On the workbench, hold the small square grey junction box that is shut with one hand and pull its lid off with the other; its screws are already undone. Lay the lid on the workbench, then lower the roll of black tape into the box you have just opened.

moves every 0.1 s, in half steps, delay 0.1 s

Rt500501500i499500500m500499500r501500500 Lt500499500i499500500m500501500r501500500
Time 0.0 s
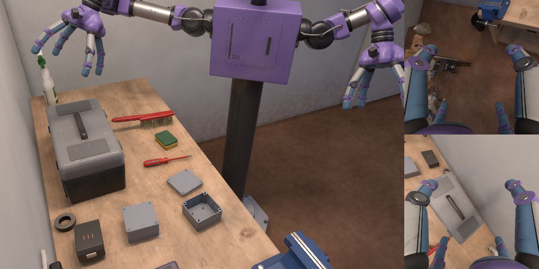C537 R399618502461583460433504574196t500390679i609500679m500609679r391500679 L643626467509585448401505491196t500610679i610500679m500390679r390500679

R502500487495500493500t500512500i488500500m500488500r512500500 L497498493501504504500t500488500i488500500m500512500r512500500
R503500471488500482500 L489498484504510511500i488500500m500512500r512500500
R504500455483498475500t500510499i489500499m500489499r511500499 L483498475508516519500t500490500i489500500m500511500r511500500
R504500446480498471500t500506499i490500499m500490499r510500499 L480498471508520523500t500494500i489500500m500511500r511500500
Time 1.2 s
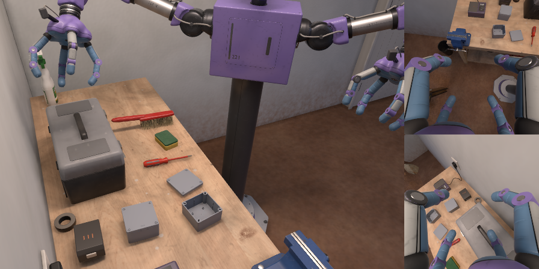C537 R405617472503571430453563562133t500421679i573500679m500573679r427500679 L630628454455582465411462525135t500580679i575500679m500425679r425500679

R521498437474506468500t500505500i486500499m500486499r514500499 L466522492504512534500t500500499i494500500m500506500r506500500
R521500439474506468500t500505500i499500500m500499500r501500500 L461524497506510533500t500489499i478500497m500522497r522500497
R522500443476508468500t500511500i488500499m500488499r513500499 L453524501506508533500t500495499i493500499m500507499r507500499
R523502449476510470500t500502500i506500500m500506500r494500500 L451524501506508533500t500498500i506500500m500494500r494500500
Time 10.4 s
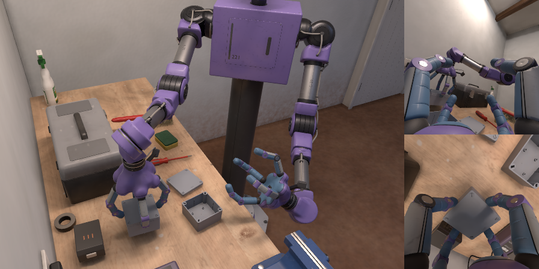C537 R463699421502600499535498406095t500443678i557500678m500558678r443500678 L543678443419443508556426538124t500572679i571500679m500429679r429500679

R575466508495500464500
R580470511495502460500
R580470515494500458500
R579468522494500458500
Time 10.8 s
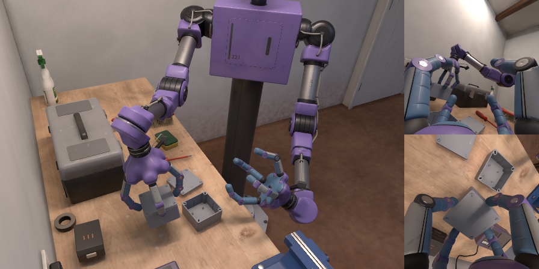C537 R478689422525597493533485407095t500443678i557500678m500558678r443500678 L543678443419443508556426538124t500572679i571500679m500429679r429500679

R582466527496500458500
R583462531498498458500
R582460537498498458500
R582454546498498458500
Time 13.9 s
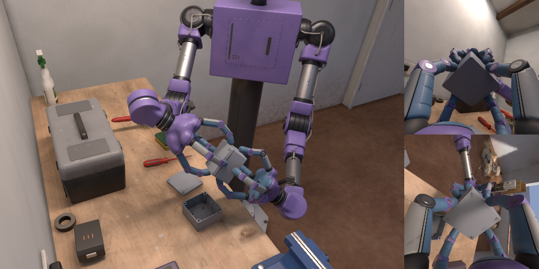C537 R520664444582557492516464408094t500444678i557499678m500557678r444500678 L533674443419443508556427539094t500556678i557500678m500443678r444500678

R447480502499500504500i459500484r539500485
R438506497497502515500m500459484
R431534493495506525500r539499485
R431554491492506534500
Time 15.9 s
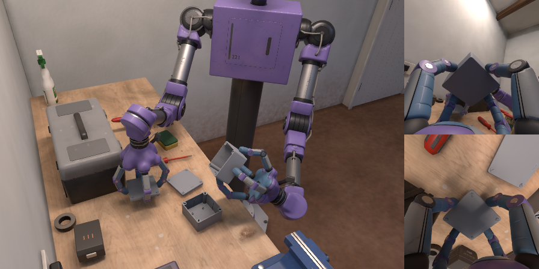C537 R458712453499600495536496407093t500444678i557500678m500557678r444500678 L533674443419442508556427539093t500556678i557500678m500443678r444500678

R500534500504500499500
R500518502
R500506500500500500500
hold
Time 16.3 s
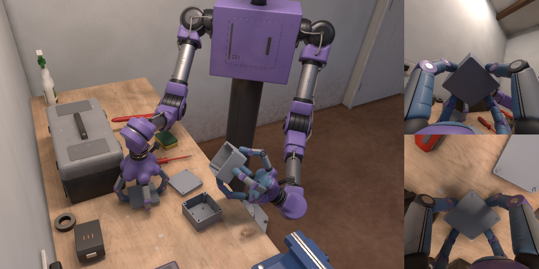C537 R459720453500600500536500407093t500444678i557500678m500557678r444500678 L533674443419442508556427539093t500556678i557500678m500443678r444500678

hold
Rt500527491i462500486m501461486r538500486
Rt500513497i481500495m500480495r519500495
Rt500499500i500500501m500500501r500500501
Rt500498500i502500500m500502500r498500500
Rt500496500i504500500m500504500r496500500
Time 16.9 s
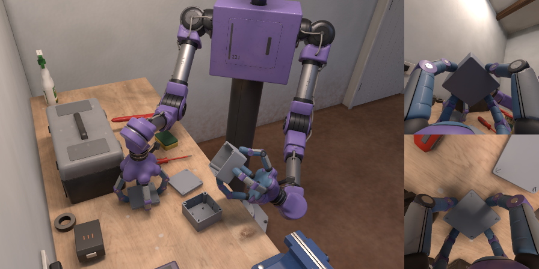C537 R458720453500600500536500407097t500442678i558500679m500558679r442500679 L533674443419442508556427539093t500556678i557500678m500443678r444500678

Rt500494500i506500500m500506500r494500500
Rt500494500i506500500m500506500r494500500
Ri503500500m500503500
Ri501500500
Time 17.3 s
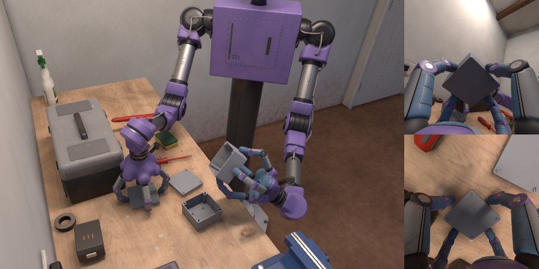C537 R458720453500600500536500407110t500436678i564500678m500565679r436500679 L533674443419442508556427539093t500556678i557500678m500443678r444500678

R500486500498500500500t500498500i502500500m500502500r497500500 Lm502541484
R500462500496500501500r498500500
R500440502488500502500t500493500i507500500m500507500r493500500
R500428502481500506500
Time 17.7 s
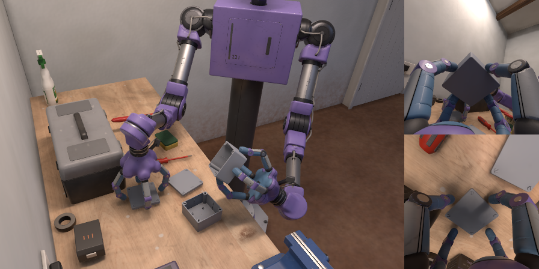C537 R458713453499600496536496407115t500432678i567500678m500567679r433500679 L533674443419442508556427539093t500556678i557500678m500443678r444500678

R509424496476500503500
R524422485477500494500
R540432476483498483500
R553448470490498471500
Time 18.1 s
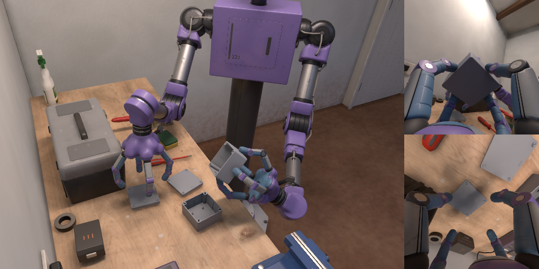C537 R463697450503598479535480409124t500428678i571500678m500571678r428500679 L533674443419442508556427539093t500556678i557500678m500443678r444500678

R559460468497498464500
R558462475499496462500
R557458481499496462500
R554456486499496462500
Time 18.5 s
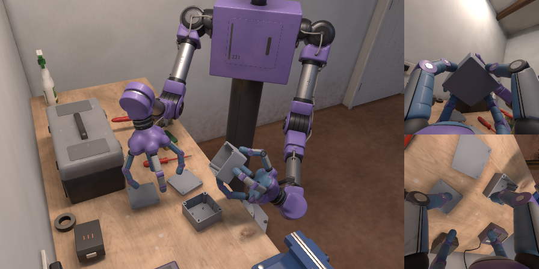C537 R475689445525594478531471410124t500428678i571500678m500571678r428500679 L533674443419442508556427539093t500556678i557500678m500443678r444500678

R555452490501496463500
R554450494501496463500
R556446495503496461500
R555444498503494461500
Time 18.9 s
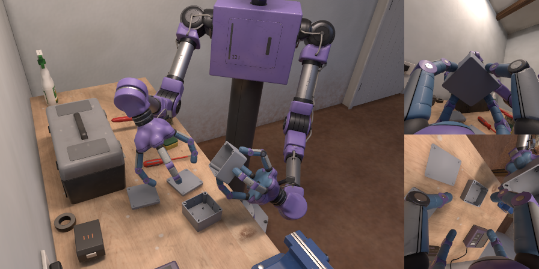C537 R487678443549585479525464410124t500428678i571500678m500571678r428500679 L533674443419442508556427539093t500556678i557500678m500443678r444500678

R557444501505494462500 Li459498484
R562446505507494464500
R570450505507492464500
R580460505508492466500
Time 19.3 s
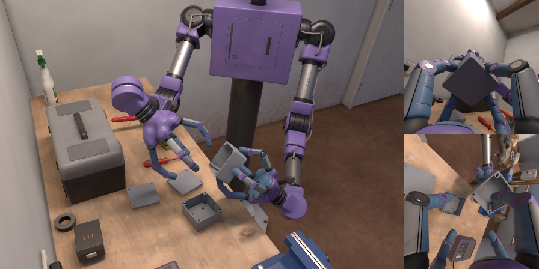C537 R501666443570570485519462410124t500428678i571500678m500571678r428500679 L533674443419442508556427539093t500555678i557500678m500443678r444500678

R582482505509492474500
R576506502507494482500
R563522498
R548528497
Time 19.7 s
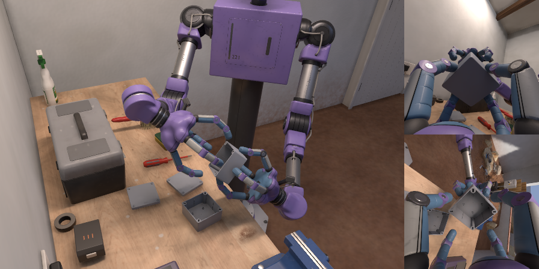C537 R519664444581558492517463408124t500428678i571500678m500571678r428500679 L533674443419442508556427539093t500555678i557500678m500443678r444500678

R532518498
R512508500
hold
Rt500501500i499500500m500499500r501500500
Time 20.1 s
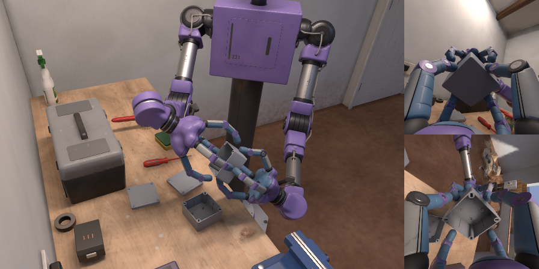C537 R523667444581558492517463408124t500428678i571500678m500571678r428500679 L533674443419442508556427539093t500555678i557500678m500443678r444500678

Rt500512500i488500500m500488500r512500500
hold
Rt500512500i488500500m500488500r512500500
Rt500511500i489500500m500489500r512500500
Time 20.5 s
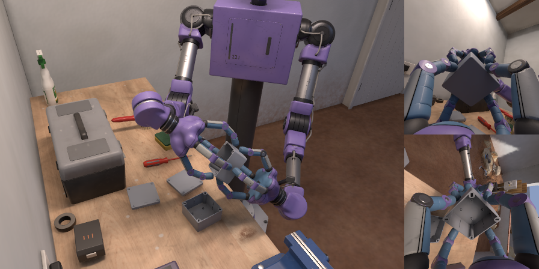C537 R523667444581558492517463409103t500439678i561500679m500562679r438500679 L533674443419442508556427539093t500555678i557500678m500443678r444500678

Rt500507499i489500498m500489498r511500498
Rt500517496i475500493m500474493r525500493
Rt500528491i460500485m500459485r540500485
Rt500529489i458500483m500458483r541500483
R500500500i459500484r541500484
Rt500528490m500459484
hold
R500500500
hold
Lt500481495i470498491m501530491r528500491
Lt500494499i491499499m500509499r509500499
Lt500501500i501500500m500499500r499500500
Lt500503500i503500500m500497500r497500500
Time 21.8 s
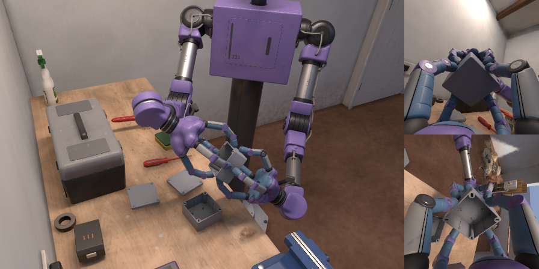C537 R523667444581558492517463408093t500444678i556500678m500557678r444500678 L533674443419442508556427539095t500556678i558500679m500442679r444500678

Lt500505500i505500500m500495500r494500500
Lt500508500i507500500m500493500r491500500
Li505500500m500495500r493500500
hold
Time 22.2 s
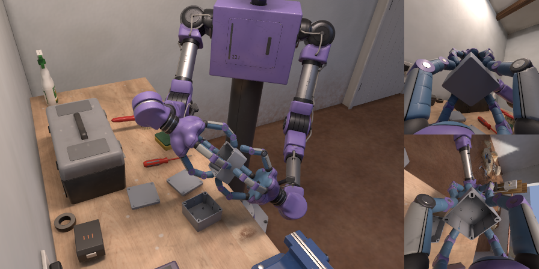C537 R523667444581558492517463409093t500444678i556500678m500557678r444500678 L533674443419442508556427539110t500565678i565500678m500435679r435500678

R496498499 L504504499t500507500i507500500m500494500r493500500
R481494495500500502500 L524516497t500506500m500494500
R463494489501500506500 L542530496t500505500
R454510472499502515500 L548534495t500502501
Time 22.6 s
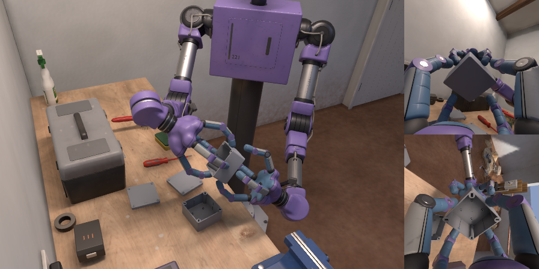C537 R520666443581559492517464408093t500444678i556500678m500557678r444500678 L536676442419442508556427539121t500571678i571500678m500430679r429500678

R449530455498504523500 L542530496
R443544446500504531500 L524516497
R436548443501504536500 L508506499
R433548446499504539500
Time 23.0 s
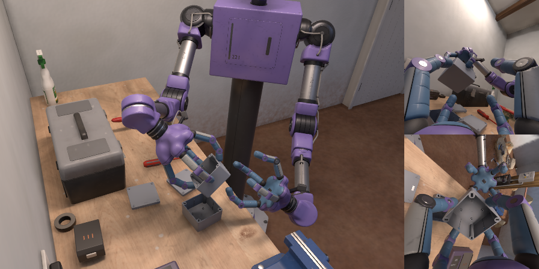C537 R507675432567574491523468408093t500444678i556500678m500557678r444500678 L543681442419442508556427539124t500572679i572500678m500429679r429500678

R431546450500504541500
R431542456502502542500
R432538462504502542500
R433536468504502540500
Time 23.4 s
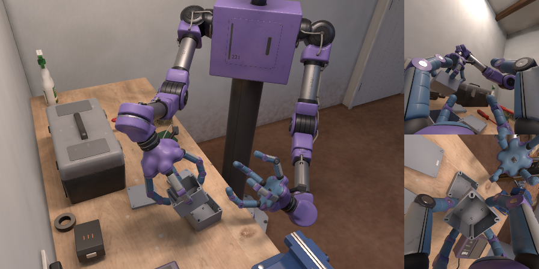C537 R491684423544590492530478407093t500444678i556500678m500557678r444500678 L543681442419442508556427539124t500572679i572500678m500429679r429500678

R434538474504502540500
R439542481504502540500
R450548485505500540500
R460556491505500538500
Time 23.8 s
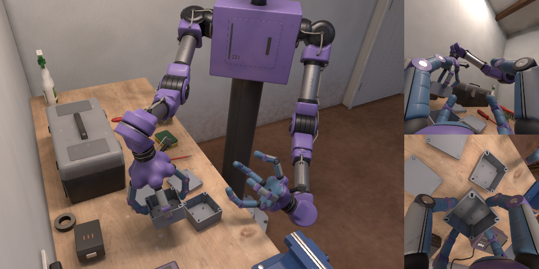C537 R479692419521598496534489406093t500444678i556500678m500557678r444500678 L543681442419442508556427539124t500572679i572500678m500429679r429500678

R468564494504500532500
R479568498504500524500
R489564498503500516500
R498552498500500508500
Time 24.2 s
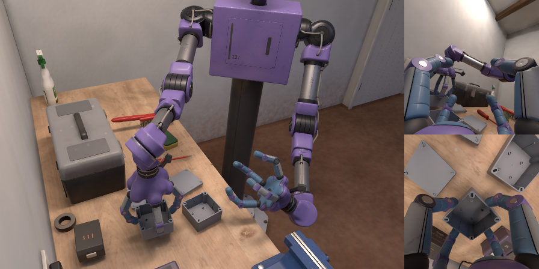C537 R473706418502600501535500406093t500444678i556500678m500557678r444500678 L543681442419442508556427539124t500572679i572500678m500429679r429500678

R500538500t500520494i470500491m500470491r529500491
R500520500t500506498i491500498m500491498r509500498
Rt500499500i501500500m500501500r499500500
Rt500497500i503500500m500503500r497500500
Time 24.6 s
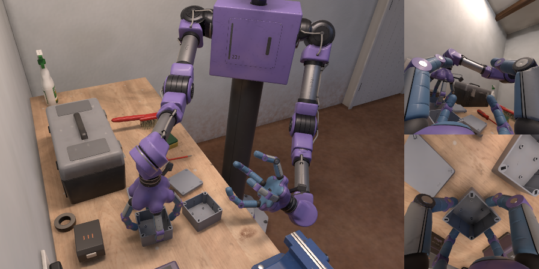C537 R472712418500600500535500406095t500443678i557500678m500558678r443500678 L543681442419442508556427539124t500572679i572500678m500429679r429500678

Rt500495500i505500500m500505500r495500500
R500502500t500493500i507500500m500507500r493500500
Ri505500500m500505500
R500500500t500498500r497500500
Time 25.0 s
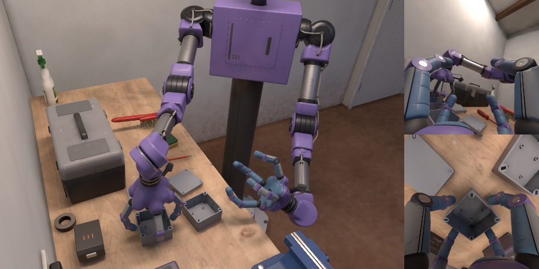C537 R472712418500600500535500406109t500436678i564500678m500564679r436500678 L543681442419442508556427539124t500572679i572500678m500429679r429500678

R500494500t500493500i507500500m500507500r493500500
R496472501i507500500
R486452503497504505500
R463446507492510514500
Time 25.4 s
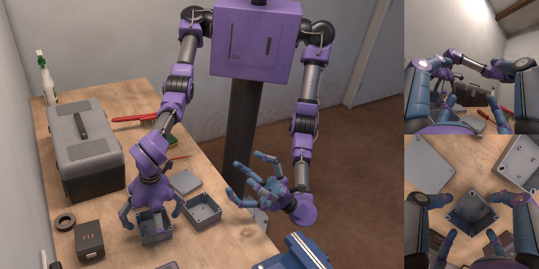C537 R471707418499600499534499406122t500429678i570500678m500570679r430500678 L543681442419442508556427539124t500572679i572500678m500429679r429500678

R443454513492516522500
R428456516489522527500
R424458517489522527500
R428464516489520527500
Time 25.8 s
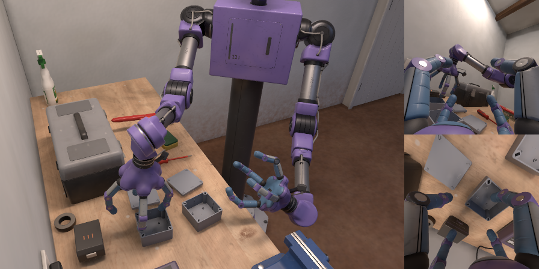C537 R459698421484598493523497403123t500429678i571500678m500571678r429500678 L543681442419443508556427539124t500572679i572500678m500429679r429500678

R441470511492518522500
R467484506494512513500
R488494502
R500502500500500502500
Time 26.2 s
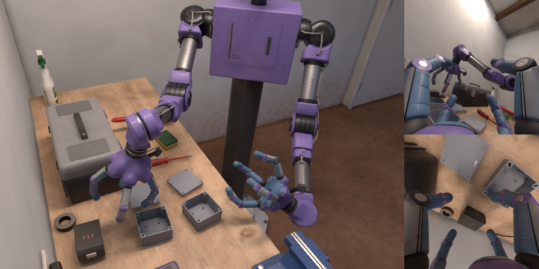C537 R448693423471595490513494401123t500429678i571500678m500571678r429500678 L543681442419443508556427539124t500572679i572500678m500429679r429500678

hold
hold
Rt500506503i498501502m500498502r502500502
Rt500531506i488502507m499488507r512501507
Rt500558502i474504510m499474510r526503511
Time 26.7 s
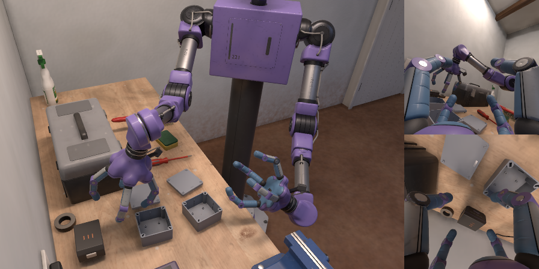C537 R448693423470595490514494401122t500430679i571500679m500571679r429500679 L543681442419442508556427539124t500572679i572500678m500429679r429500678

Rt500576487i466504508m499466508r534503508
Rt500567476i473503504
Rt500542478i484502501m500484501r515501500
Rt500514491r506501500
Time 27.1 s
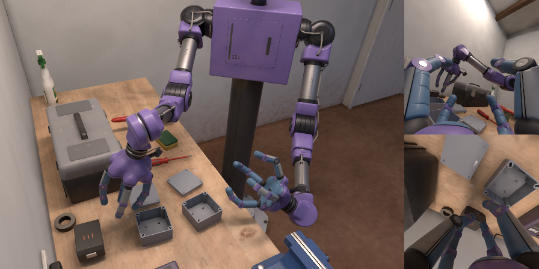C537 R448693423470595490514494401012t500510672i542504690m499542690r459503690 L543681442419442508556427539124t500572679i572500678m500429679r429500678

Ri493500498m500493498r506500499
Rt500494505i487498488m500490489r517499487
Rt500488509i493496468m500488468r508497468
Rt500483511i501496451m501501451r499497451
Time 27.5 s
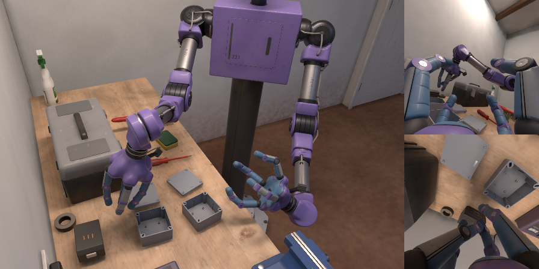C537 R448693423470595490514494401000t500524664i528505686m499530687r472503687 L543681442419442508556427539124t500572679i572500678m500429679r429500678

Rt500476515i513497457m501504456r486498458
Rt500474517m501495465
Rt500488506m500503486
Rt500497501i503500498m500504494r496500497
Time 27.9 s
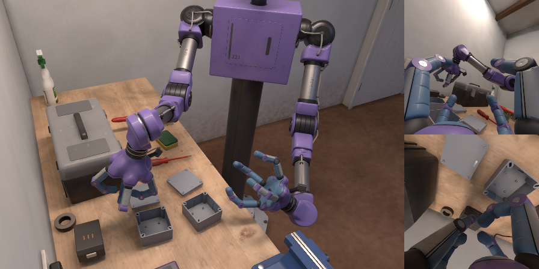C537 R448693423470595490514494401011t500501678i532500633m500531636r468500634 L543681442419442508556427539124t500572679i572500678m500429679r429500678

Rt500500501m500503497
R484508501500502502500m500501499
R462520503500504508500
R438530506496506513500
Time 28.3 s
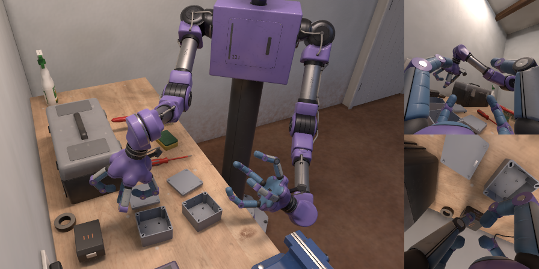C537 R447694423470595490513494401015t500500679i534500632m500535632r466500632 L543681442419442508556427539124t500572679i572500678m500429679r429500678

R424536508495508515500t500499500
R416540508495508517500
R412544509495508517500t500500499
R412542507493508518500
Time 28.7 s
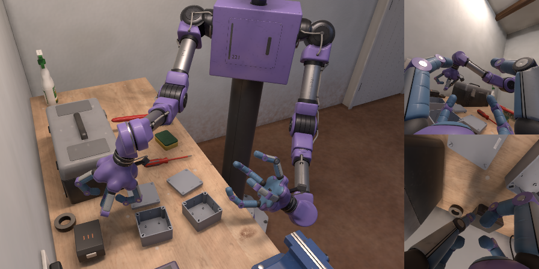C537 R432701424460591490508493401015t500500679i534500632m500535632r466500632 L543681442419443508556427539124t500572679i572500678m500429679r429500678

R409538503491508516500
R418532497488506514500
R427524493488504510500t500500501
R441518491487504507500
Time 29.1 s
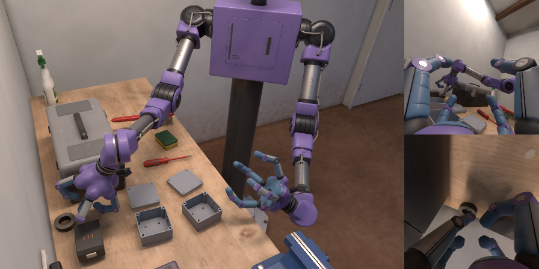C537 R411710425449585488503488401015t500500678i534500632m500535632r466500632 L543681442419443508556427539124t500572679i572500678m500429679r429500678

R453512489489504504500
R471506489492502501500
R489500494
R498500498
